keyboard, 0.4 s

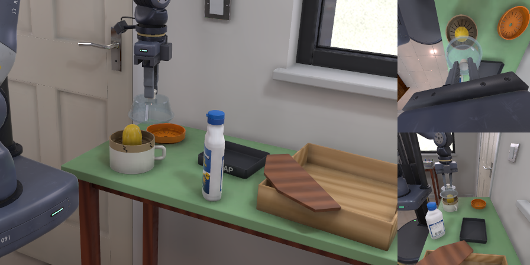R -95 361 1192, 0 100 1, 21 -1 98, 21. Base. Camera 1277, 2 36 93, 100 -4 0

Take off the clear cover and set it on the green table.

> d56 f51 s23 x21
